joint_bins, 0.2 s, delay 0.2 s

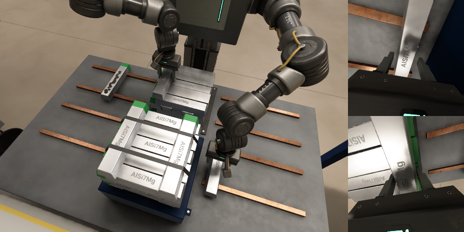R joints 106 7 -106 137 -69 1 39, 330 -85 152, 0 0 -100, -1 -100 0, 54. L joints 96 16 -127 72 -58 16 -33, 616 217 52, 0 0 -100, -2 -100 0, 62. Torso joints 788. Base. Camera 936 121 788, -54 -15 -83, -29 96 2

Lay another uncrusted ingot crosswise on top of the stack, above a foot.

127 128 127 127 128 127 127 101 125 127 127 125 130 128 127 143 128 128 128 128
